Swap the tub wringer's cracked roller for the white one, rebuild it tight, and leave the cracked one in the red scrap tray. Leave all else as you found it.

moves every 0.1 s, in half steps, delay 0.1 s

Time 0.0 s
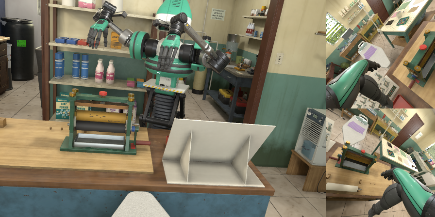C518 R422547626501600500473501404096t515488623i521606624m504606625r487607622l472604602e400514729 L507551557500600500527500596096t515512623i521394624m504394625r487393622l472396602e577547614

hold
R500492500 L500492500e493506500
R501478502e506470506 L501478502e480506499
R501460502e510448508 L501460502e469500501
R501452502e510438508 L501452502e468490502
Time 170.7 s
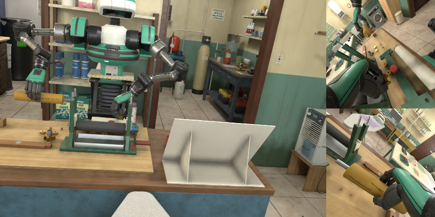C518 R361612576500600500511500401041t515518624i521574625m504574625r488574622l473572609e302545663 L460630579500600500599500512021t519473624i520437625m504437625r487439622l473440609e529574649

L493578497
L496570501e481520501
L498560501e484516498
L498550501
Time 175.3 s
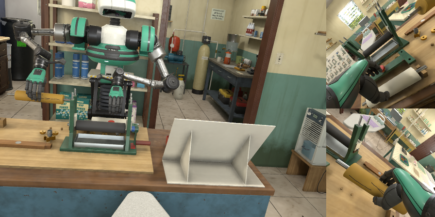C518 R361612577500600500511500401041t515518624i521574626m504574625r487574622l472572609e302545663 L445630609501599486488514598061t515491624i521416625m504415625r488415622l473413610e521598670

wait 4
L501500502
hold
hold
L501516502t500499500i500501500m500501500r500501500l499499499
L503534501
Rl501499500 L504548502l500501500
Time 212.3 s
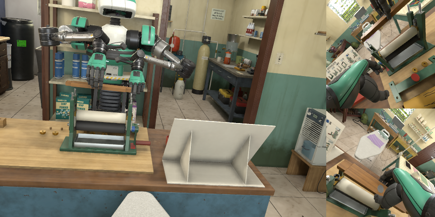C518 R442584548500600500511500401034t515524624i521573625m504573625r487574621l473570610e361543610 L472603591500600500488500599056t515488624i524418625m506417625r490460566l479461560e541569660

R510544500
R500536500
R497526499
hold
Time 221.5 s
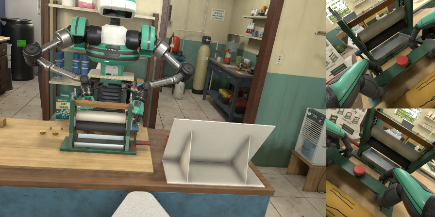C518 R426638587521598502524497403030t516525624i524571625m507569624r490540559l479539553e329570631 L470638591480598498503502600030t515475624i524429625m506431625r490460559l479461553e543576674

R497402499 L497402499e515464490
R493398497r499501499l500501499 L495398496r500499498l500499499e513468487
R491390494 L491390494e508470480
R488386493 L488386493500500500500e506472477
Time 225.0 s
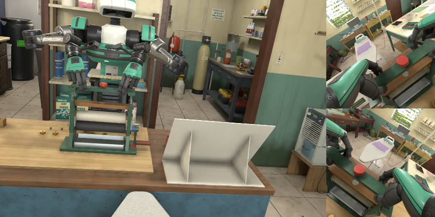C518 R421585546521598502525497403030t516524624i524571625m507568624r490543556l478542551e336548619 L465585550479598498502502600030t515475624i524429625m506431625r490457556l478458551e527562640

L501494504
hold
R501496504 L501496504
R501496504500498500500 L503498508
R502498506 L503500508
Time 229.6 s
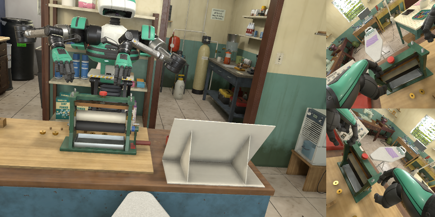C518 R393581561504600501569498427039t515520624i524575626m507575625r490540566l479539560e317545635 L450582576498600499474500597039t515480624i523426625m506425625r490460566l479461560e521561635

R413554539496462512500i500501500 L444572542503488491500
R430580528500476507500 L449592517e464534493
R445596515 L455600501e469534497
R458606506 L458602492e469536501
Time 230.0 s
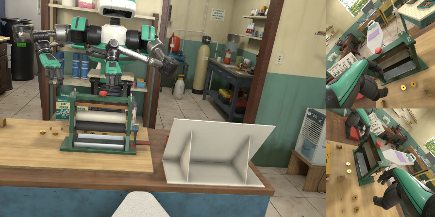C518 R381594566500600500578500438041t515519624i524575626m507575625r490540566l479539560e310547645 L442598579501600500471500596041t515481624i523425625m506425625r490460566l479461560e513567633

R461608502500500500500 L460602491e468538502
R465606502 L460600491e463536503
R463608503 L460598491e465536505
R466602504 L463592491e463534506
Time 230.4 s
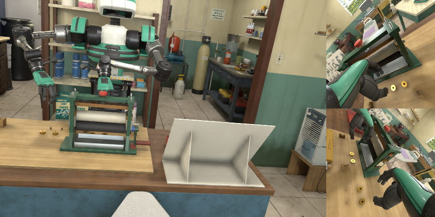C518 R373616566500600500578500438041t515519624i524575626m507575625r490540566l479539560e308551648 L434618577501600500471500596041t515481624i523425625m506425625r490460566l479461560e506574633

R469594504 L467586494e466530506
R476584504 L475576495
R484574501 L482568495
R491564501 L489558498
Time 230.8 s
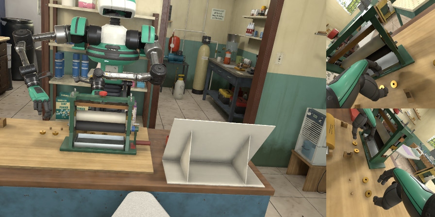C518 R368633567500600500578500438041t515519624i524575626m507575625r490540566l479539560e310556648 L428634576501600500471500596041t515481624i523425625m506425625r490460566l479461560e499579635

R496554501 L496550498
R498542501 L498538501
R500532500 L501530502
R500518500
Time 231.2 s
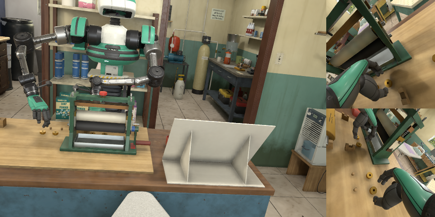C518 R368643567500600500578500437041t515519624i524575626m507575625r490540566l479539560e311560647 L428643576501600500471500596041t515481624i523425625m506425625r490460566l479461560e497583636

L501506502
hold
L502500499
hold
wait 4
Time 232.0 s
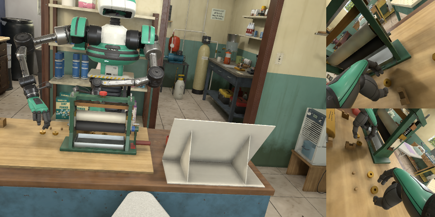C518 R368643567500600500578500437041t515519624i524575626m507575625r490540566l479539560e311560647 L428643576500600500471500596041t515481624i523425625m506425625r490460566l479461560e497583637

R501500497 L499500498
hold
hold
L500500500
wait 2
R502514499t500503500i500498500m500499500e504500492 L500512500t500498500m500501500
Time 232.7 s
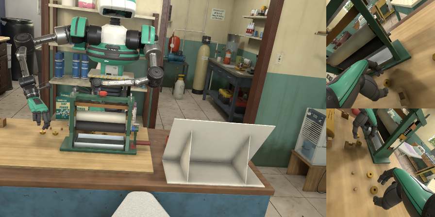C518 R368644567500600500578500437041t515519624i524575626m507575625r490540566l479539560e312560646 L428643575500600500471500596041t515481624i523425625m506425625r490460566l479461560e497583637

R503526498t501508499i499496499m500496499r500500499l500500499 L500526500t500493499i500502500m500503499r500500499l500500499
R503534498t500503500i500498500m500499500r499500500l501500500 L500534500t500498500i500501500m500502500r500500501l501500500
R503532498t500507499i500496500m500496500r500500498l500500498 L502532499t500498500r500499500e494504502
R502526499t499500500i500498500r500500501l500500501 L501526502t500493499i500503500m500503500r500500498l500500499
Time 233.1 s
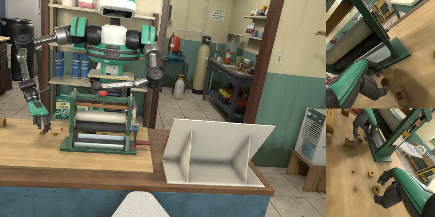C518 R368649566500600500578500437033t515524624i524572625m507573625r490540565l479539559e314562644 L428649575500600500471500596036t515478624i523426625m506427625r490460566l479461560e496584637

R502520499t500503500m500498500r501500500l500501500 L501520502t500497500i500504500m500504500r500501500l499500500
R503510501t500499501i500498500m500499500r500500501l500500501 Lt500498500i500509500m500509500r500500501l500500501
Rt500503500i500496500m500495500 L500504500t500504501i500506501m500504501r500500501l500500501
Rt500504500 Li500504500m500505500
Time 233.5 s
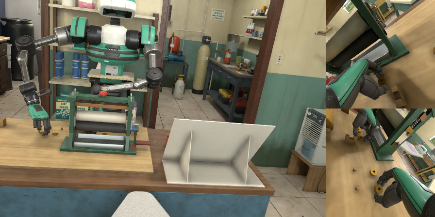C518 R369652566500600500578500437028t515526624i524568625m507569625r490540566l478539560e314563644 L428652575500600500471500596026t515475624i524434625m506434625r490460566l478461560e495585638

R500502500i500496500m500495500 Lt500499500i500500499m500501500
Rt500504500i500496500m500496500 Lt500492499i500503499m500504499r500500499l501500499
Rt501505499i500499500m500498500 Lt501486497i499505499m500506498r500500497l501500497
Rt501511497i499496499m500496498r500500498l501500498 Lt501486497i499506499m499507497
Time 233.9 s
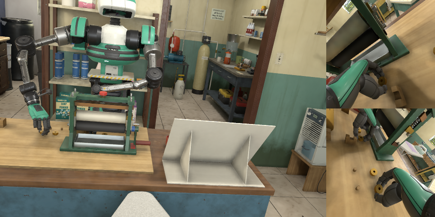C518 R368652566500600500578500437022t515527625i524565625m507564625r490540566l478539560e314563644 L428652575500600500471500596021t515473624i523436625m507436625r490460565l479461559e495585638

Rt502517495i499493498m499494497r500500497 Lr500500497l501500497
Rr500500497l501500497 Lt501487496i499508498m500507497r500500497l501499497
R500498500t501516496i499491498m500493498r500500497 L502498499t501486496m500507497r500500497
R500484500r500500497l501500497 L502484499m500508498r500500497l500500498
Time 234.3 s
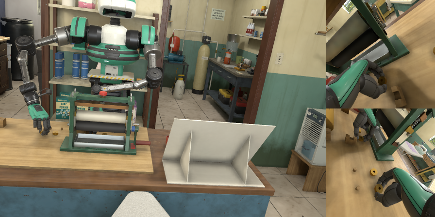C518 R369652566500600500578500437019t515530624i524565625m506563625r490540562l479539556e314563644 L428652575501600500471500596020t516472624i523436625m506437625r490460561l479460555e495585638

R500466500t501512497i499492498m500494498r500500497 L500464500i499508498r500500497l500500498
R500442500t501510497i499494498m499496498r500500497l500500498 L500442500t500485496l500500498
R503426501r500501497l500500498 L501426502m500508497r500499498l500499498
R507408500l500501498 L509410503e523468484
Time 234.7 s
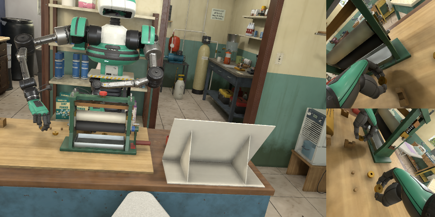C518 R369640566500600500578500437019t515530624i524565625m506563625r490540558l479539553e312559646 L428640575500600499471501596020t515472624i523437625m506437625r491460558l479460552e497582636

R513398498r500501498l500501498 L518398505e530464484
R522392500t501511497i499493498 L528392505t501484496r499499499l500499499e537462487
R529390500t501513496m500495498r499501499l500501499 L534394508e539464490
R532390500t501511497 L538394510e539462493
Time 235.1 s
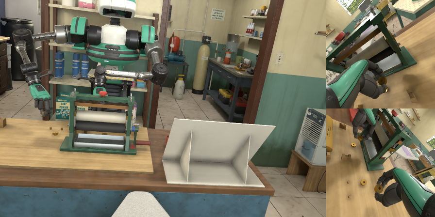C518 R373619566500600500578500437019t515530624i524565625m506563624r490541557l478541552e309553648 L434619577500600499471501596020t515472624i523437625m506437625r490459557l478459551e505575634

R532390498t501513497r500501499l500501499 L538394510i499508497r500498499e537462494
R532390498t501511497m500496499r500502499 L540392509e535460495
R532392500 L540394509e531462496
R533390499t501510497i499494498 L540394509e528458495
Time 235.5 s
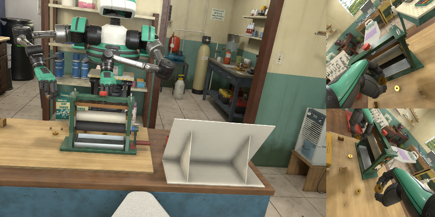C518 R379600566500600500578500438019t515530624i524565625m506563625r490543556l478541551e309548646 L440600578500600499471501596020t515472624i523437625m506437625r490457556l478459551e512568633

R535394498500498500500 L542394508502498499500e525456495
R545406491500490500500 L548402496502494499500e524458496
R554424483500478500500 L560414481502486499500e524446496
R563450475501458502500 L570442460502466499500e523434494
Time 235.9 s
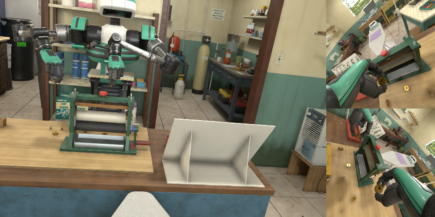C518 R388580564500600500584500446019t515530624i523565625m506563625r490543556l478541551e313545639 L452579577500600500465500594020t515472624i523437625m506437625r490457556l478459551e517559632

R565472468501442502500 L577468443500450500500e521426495
R569490463503434501500t501512497i499493498m500495498 L577490436501446502500e508440494
R571496462500432500500t501514496i499492498m500494498 L571496437500450500500e501452494
R569500466500436500500t501516496i499491498 L561500447500456500500e492462491
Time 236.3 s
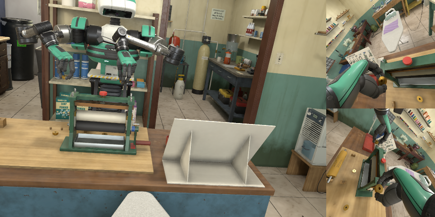C518 R402577556500600500599500488019t514530624i523565625m506563625r490543556l478541551e328546624 L466577565500600500434500575020t515472624i523437625m506437625r490457556l478459551e519547631

R560504471498442501500 L552504455499462498500
R544514480498458501500i499490497m500493497 L536514468500472500500
R527526487498476501500 L523526480500484500500
R510530493500490500500 L509530492
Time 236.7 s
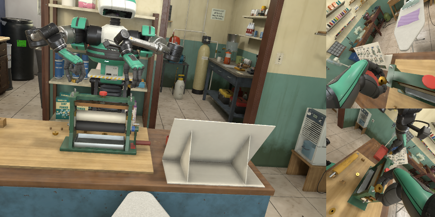C518 R410581552500600500599500514018t514530624i524564625m506563625r490543556l478541551e344547615 L473581559500600501422499563020t515472624i523437625m506437625r490457556l478459551e517545630

R502524499t501510497i499494498m500496498 L502524499
R498512501m500496499 L498512501
Rt501510497
Rt501511497 L499500503
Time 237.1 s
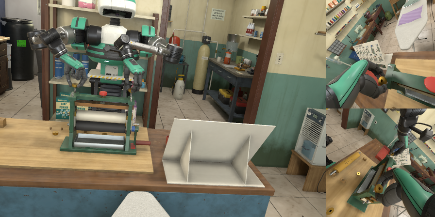C518 R410584552500600500599500515019t514529624i524564625m506563625r490543556l478541551e345548615 L473583559500600500422500563020t515472624i523437625m506437625r490457556l478459551e518547630

hold
hold
hold
R498500501
R500502500 L503500501
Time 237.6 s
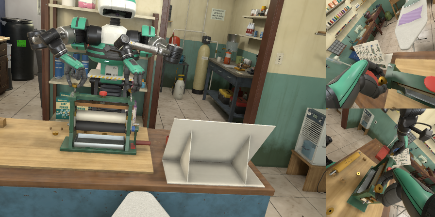C518 R410584552500600500599500515019t514529624i524564625m506563625r490543556l478541551e344548615 L473584559500600500422500563020t515472624i523437625m506437625r490457556l478459551e518547630

R502502499 L506502501
R503504498 L506506501
R502506499 L503508501
R500508500 L500508500
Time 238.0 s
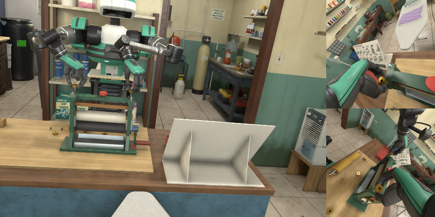C518 R411585552500600500599500515019t514529624i524564625m506563625r490543556l478541551e345549615 L474585559500600500422500563020t515472624i523437625m506437625r490457556l478459551e518547631

R498508501 L498508501t502484495i499508498
R498508501t502511497m500495498 L498508501
R500498500 L500498500
hold
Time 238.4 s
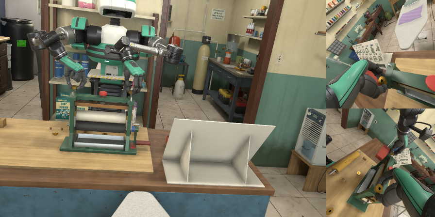C518 R410586552500600500599500515019t515530624i524565625m506563625r490543556l478541551e345549615 L474586559500600501422500563020t516472624i524437625m506437625r490457556l478459551e518548631

L500492500
hold
hold
hold
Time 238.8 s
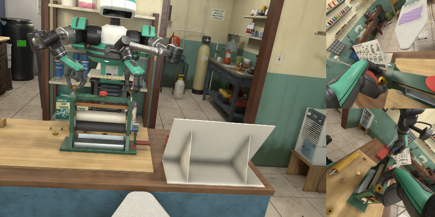C518 R411585552500600500599500515019t515530624i524565625m506563625r490543556l478541551e345549615 L474585559500600500422500563020t516472624i524437625m506437625r490457556l478459551e518548631

L500500500
R500500500 L499500498
R499502498
R501502497 L501500497
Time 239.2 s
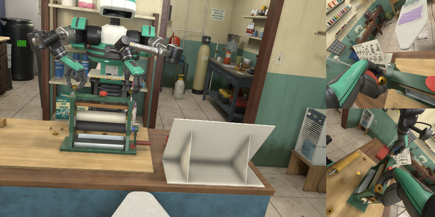C518 R411586552500600500599500515019t515530624i524565625m506563625r490543556l478541551e345549615 L474585559500600500422500563020t516472624i524437625m506437625r490457556l478459551e518548631

L503502498
R503500501 L503502501
R503500501 L504502502
R502500503 L504502502
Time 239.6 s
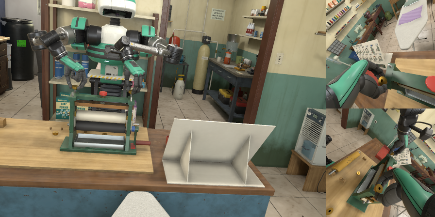C518 R411586552500600500599500515019t515530624i524565625m506563625r490543556l478541551e345549615 L474585559500600500423500563020t516472624i524437625m506438625r490457556l478459551e518548631

L502500503
R501500504 L501500504
R498500504 L498500504
R497500502 L497500502
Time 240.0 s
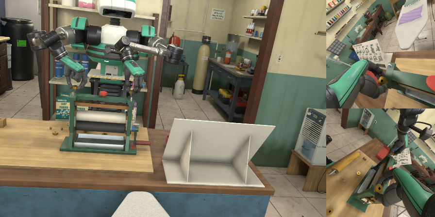C518 R411586552500600500599500515019t515530624i524565625m506563625r490543556l478541551e344549615 L474586559500600500422500563019t516472624i524437625m506438625r490457556l478459551e519548631

R496500501 L496500501
R496500498
L496500498
R498500497 L498500497
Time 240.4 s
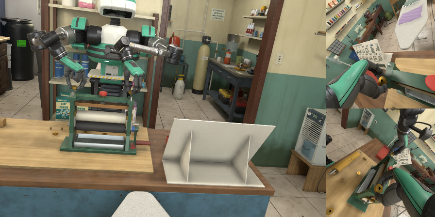C518 R410586552500600500599500515019t515530624i524565625m506563625r490543556l478541551e345549615 L474586559500600500422500563020t516472624i524437625m506438625r490457556l478459551e518548631

R501500497 L499498496
Rt501511497i498492498 L502500499
R501502502t501512497 L501500502
R501504502t500511497 L501504502
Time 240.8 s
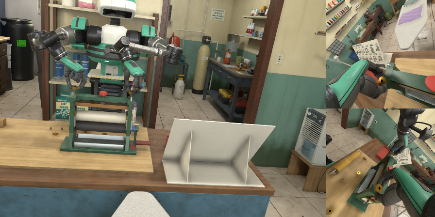C518 R410586552500600500599500515019t515530624i523565625m506563625r490543556l478541551e345549615 L474586559500600500423500563020t516472624i524437625m506438625r490457556l478459551e518548631

R501506502i499493498 L501506502
R500506500 L500508500
R500508500 L500508500
R500508500 L500506500
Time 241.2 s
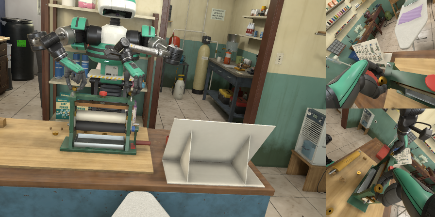C518 R411588552500600500599500515019t515530624i523565625m506563625r490543556l478541551e345550615 L474587559500600500422500563020t516472624i524437625m506438625r490457556l478459551e518549631

R500506500 L501506502
R500504500 L500506500
hold
hold
R499502498500524500500 L500502500500524500500t500486496m500506497
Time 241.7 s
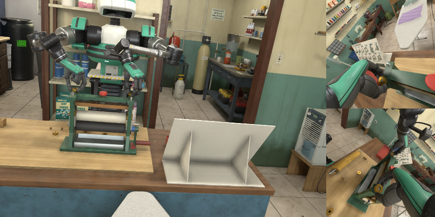C518 R411589552500600500599500515019t515530624i523565625m506563625r490543556l478541551e345551615 L474588559500600500422500563020t516472624i524437625m506438625r490457556l478459551e518549631

R499502498500552500500t500505499i500497499m500498499 L500502500500552500500t500494499i499503499m500503499
R497500499500582500500t500501500i500499500m500499500 L500502500500582500500t500499500i500500501m500500501e561498541
R497500499499600498500i500499500 L500502500500602500500t500499500i501500500m500500501
R498500501499608498500t500501500m500499500e440482536 L500502500500610500500i500501500m500501500
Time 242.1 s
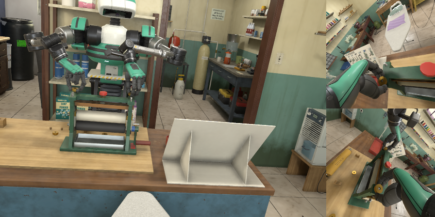C518 R410589552499600501594501466021t514528624i524566625m507564625r490543556l478541551e334551620 L474588559501600500461500592022t516474624i524436626m506437626r490457556l478459551e528549638

R498500501499606498500i499499500 L499500498500608500500
R501500502499606498500e485498510 L499500498499606503500e537500538
R501500502499606498500t501502499 L499500498499608503500i500502499
R501500502499608498500t501503499i500498499 L499500498499608503500i500503499
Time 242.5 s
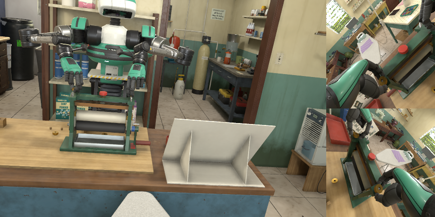C518 R410589552500600501555501417022t513528625i523566625m507564625r490543556l478541551e330549623 L474589559501600501524499597022t516474624i524436626m506438626r490457556l478459551e536549645

R501498502499608498500t502503499m500498499 L499500498498608501500t499497499m500501499
R503498501500606500500t502501500i500499500m500499500r500499502l500499502 L499500498499606503500
R503498501500598500500t502505499i500498500m500498499r500497510l501498508e568492461 L499498498499598503500i499503499
R503498501498588501500t501505499r500500504l500500503 L499498498499586503500t499502499i499498499m500496499
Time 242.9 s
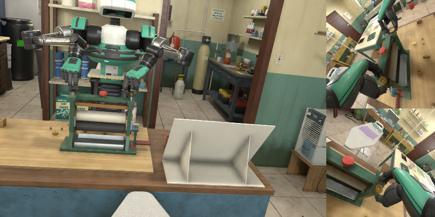C518 R410589552501600500486501401022t513527624i523565625m507564625r490542557l478541552e340549617 L474589559500600500583499556022t516474624i524436625m506438625r490457556l478459551e532552642

R503498501499576503500t500501500i500500499m500499500r500500498l500501498e565488471 L500498500498576501500t499507499i499492499m500487499r500501504l500500502
R503498501501554502500t501500500i500501500m500501500r500501496l500501495 L498498501500554500500t499507500i500491500m500487500l500501503
R503498501501506502500t501499500i500502500m500502500 L500498500500506500500m500493501r500503504l501502506
R503500501501458502500t502498500i500503500m500503500r500500498l500501499 L500502500502456499500t500501501i500498501m500499501r500501505
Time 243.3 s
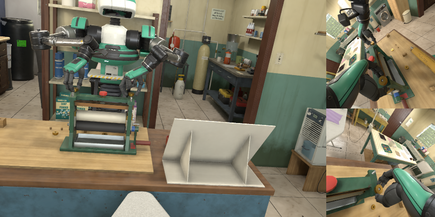C518 R411589552500600499447500415024t512526624i524566625m507565625r490542558l478541551e348548613 L473588558499600500598501517039t515480624i523427625m506425625r490459560l478460555e526552636

R498500501501418502500t501498500i500504500m500503500r500500498 L502500503501416497500m500501500r500501505l500500503e556492544
R498498501501396502500t501495500i500506500m500508500r500500501l500500501 L499498506500396500500m500501500r500500504l500500502
R497498502501390502500t501496500r500498503e426498540 L499498506498390501500t500499500l500500502
R498498501503390501500r500499506l501498505 L497498502498392501500e524496525
